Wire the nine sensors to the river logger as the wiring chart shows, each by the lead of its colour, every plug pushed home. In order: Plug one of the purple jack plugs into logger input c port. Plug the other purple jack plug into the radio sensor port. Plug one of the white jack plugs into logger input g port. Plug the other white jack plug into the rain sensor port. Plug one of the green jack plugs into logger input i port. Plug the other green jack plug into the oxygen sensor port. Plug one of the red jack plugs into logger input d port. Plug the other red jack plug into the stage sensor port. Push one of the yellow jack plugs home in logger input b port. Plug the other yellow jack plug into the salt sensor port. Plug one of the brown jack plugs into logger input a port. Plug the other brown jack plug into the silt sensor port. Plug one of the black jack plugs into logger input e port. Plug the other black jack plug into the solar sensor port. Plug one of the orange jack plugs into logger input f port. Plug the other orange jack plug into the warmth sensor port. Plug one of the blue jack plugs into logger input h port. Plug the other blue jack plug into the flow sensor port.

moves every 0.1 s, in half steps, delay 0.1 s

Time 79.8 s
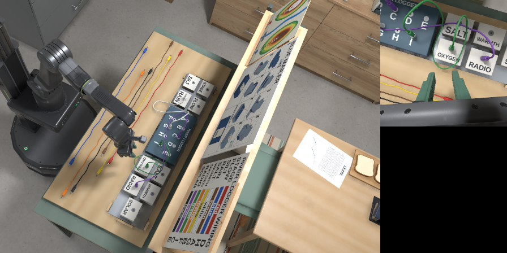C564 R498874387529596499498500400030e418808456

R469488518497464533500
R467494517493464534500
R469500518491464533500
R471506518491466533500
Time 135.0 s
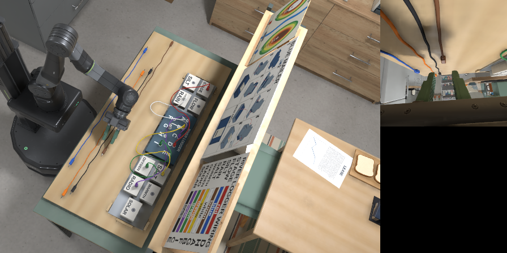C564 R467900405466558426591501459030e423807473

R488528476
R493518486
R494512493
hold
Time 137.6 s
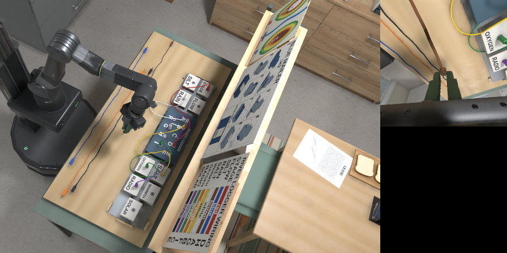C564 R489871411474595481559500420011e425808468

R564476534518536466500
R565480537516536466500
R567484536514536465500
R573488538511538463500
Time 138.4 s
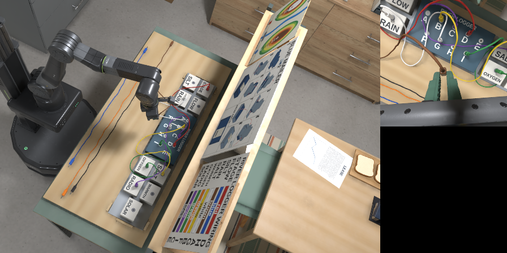C564 R521864427523597502508500400011e426808469

R581512539496542468500
R586522539494542467500
R586536537493540469500
R583560534493532475500
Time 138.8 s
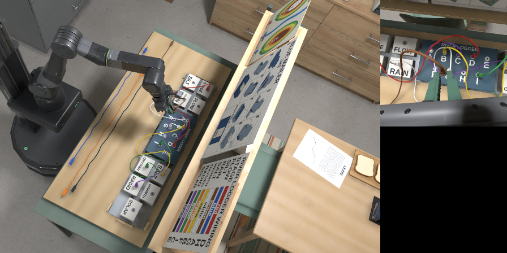C564 R540866435544589489476500403011e427809474

R576578531492524482500
R556584521496514490500
R533578509
R514560503
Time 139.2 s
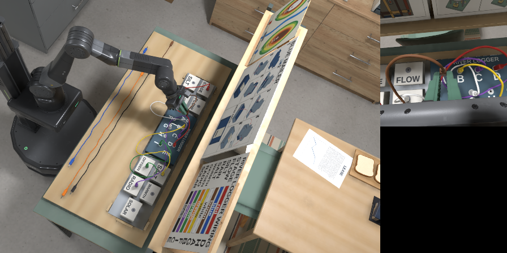C564 R556882441551582476458500409011e439814478

R504538500
R500518500498500499500
hold
hold
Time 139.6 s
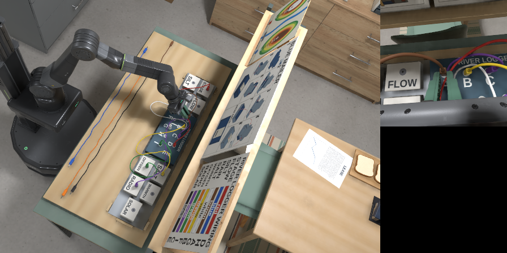C564 R559892442552582476457500410011e443817478

hold
hold
hold
hold
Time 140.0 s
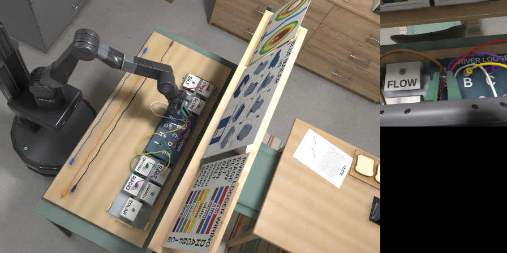C564 R559892442552582475457500409011e443817478

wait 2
R498504499
R499510497
R497516497
R496518499
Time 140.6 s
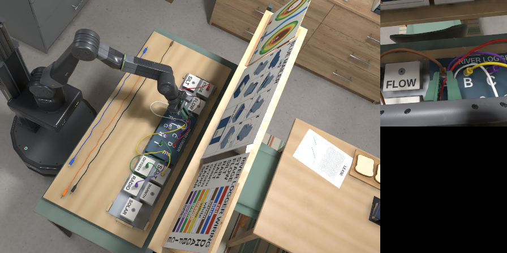C564 R559893442552582475458500409011e443817478

R498520499
R498526499
R498532499
R498532499
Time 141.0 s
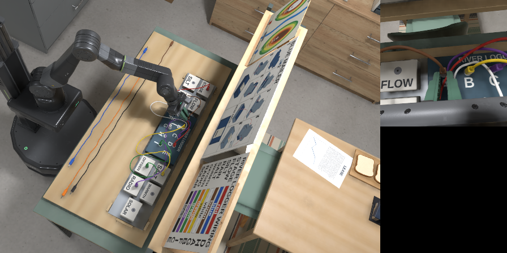C564 R559897441553581475458500409011e444817478

hold
R498516499
R498508499
R498498499
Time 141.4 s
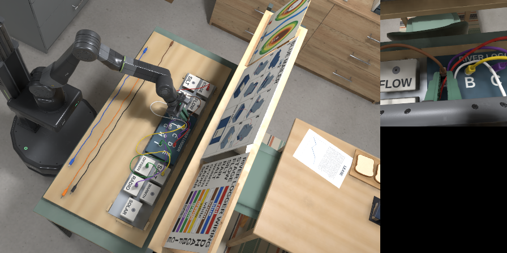C564 R559898441554580475458500409011e445818478

R498496499
hold
hold
hold
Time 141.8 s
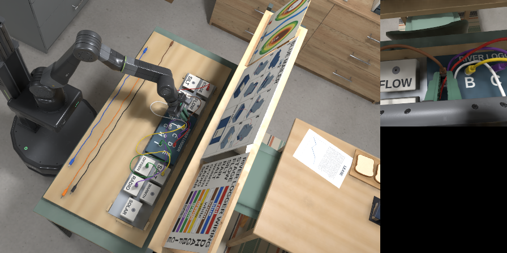C564 R559898441552582476458500409011e445818478

hold
R496494499
hold
hold
R498498499
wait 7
R498498499500500500519
hold
hold
hold
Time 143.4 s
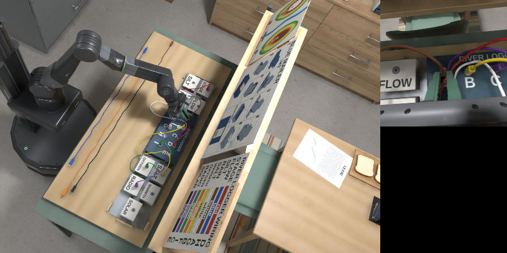C564 R559898441552582476458500409011e445818478

hold
hold
R493494501
R480470507
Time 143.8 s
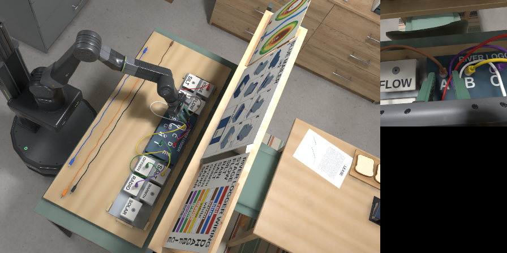C564 R559898441552582476458500409030e445818478

R467444519
R453420535501504503500
R449412553503512508500
R459422574509524515500
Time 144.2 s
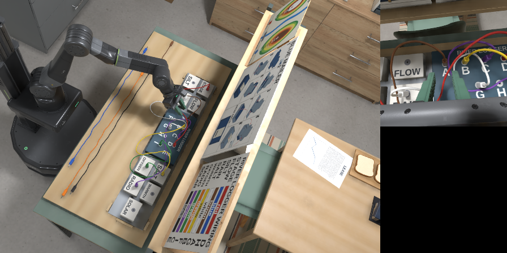C564 R551884447550583475455500411030e436813480

R474442586513536520500
R481462589518540525500
R483476586520542525500
R483486584523542524500
